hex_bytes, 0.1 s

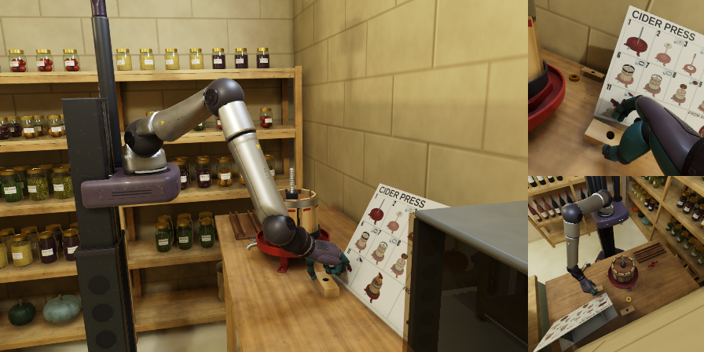R 154 466 949, 10 92 37, 97 -17 17, 52, tips 15 13 125, 24 80 125, 6 80 125, -10 40 66, -21 39 59. Base. Camera 515, -1 20 98, 100 3 0

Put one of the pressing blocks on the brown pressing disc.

7DB7F085780080080088D800800800800800800800800800800800800800800800800800800
